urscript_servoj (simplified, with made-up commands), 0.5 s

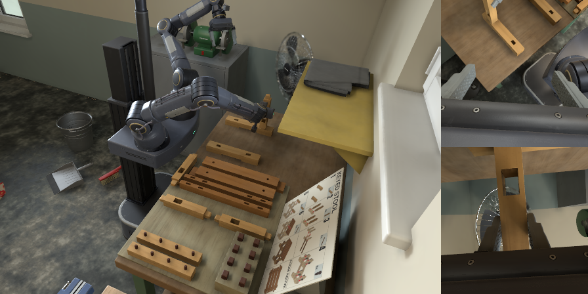R joints -15 60 19 83 53 31 68, 493 229 144, 0 91 -42, -100 0 0, 34. L joints -32 -49 -28 96 -16 101 -49, 193 386 376, 43 -44 -79, -71 -71 0, 110. Torso joints 469. Base. Camera 733 -1076 928, -26 74 -62, 92 38 5
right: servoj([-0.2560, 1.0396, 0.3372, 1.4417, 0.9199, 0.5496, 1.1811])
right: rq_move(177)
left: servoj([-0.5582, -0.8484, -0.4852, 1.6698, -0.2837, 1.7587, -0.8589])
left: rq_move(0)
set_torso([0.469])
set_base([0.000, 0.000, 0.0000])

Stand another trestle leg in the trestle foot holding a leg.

right: servoj([-0.2490, 1.0259, 0.3336, 1.4533, 0.9164, 0.5575, 1.1844])
right: rq_move(154)
left: servoj([-0.5578, -0.8483, -0.4843, 1.6698, -0.2834, 1.7589, -0.8585])
set_base([0.000, 0.000, 0.0001])
